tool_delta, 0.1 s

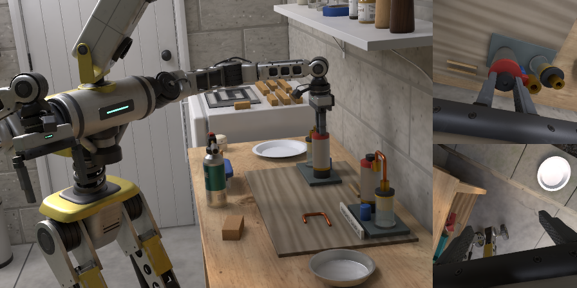R -357 426 1161, 16 97 -16, -72 0 -70, 110. L 303 578 1952, 1 100 0, -12 0 99, 29. Base. Camera 772, -2 29 96, 100 8 0

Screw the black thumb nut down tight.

R500500500 L501499499500500512491 B500500500
